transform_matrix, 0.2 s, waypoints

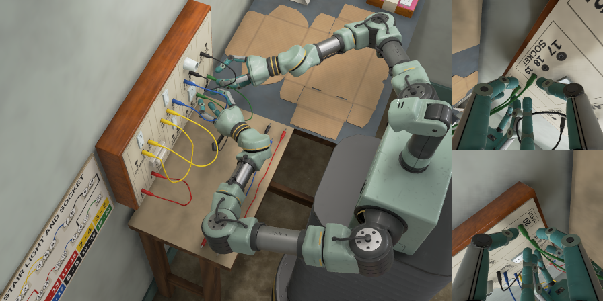R 615 -211 203, 84 47 -27, -54 73 -42, 36, tips 0 -26 147, 22 13 147, -23 13 147. L 615 -119 203, 85 -49 -18, 52 80 29, 36, tips 0 26 147, 23 -13 146, -22 -13 146. Base. Camera 155 766 1660, 20 -45 -87, -91 -41 0
right matrix: 0.004 -0.538 0.843 0.615 -0.499 0.729 0.468 -0.211 -0.866 -0.423 -0.266 0.203; gripper: 0.036; thumb: 0.000 -0.026 0.147; index: 0.022 0.013 0.147; middle: -0.023 0.013 0.147
left matrix: -0.003 0.521 0.854 0.615 0.346 0.802 -0.488 -0.119 -0.938 0.294 -0.183 0.203; gripper: 0.036; thumb: 0.000 0.026 0.147; index: 0.023 -0.013 0.146; middle: -0.022 -0.013 0.146
base: 0.000 0.000 0.000

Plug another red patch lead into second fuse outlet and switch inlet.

right matrix: 0.004 -0.548 0.836 0.603 -0.503 0.722 0.476 -0.223 -0.864 -0.422 -0.273 0.212
left matrix: 0.000 0.527 0.850 0.602 0.343 0.798 -0.496 -0.107 -0.939 0.291 -0.181 0.212; gripper: 0.037; thumb: 0.000 0.026 0.146
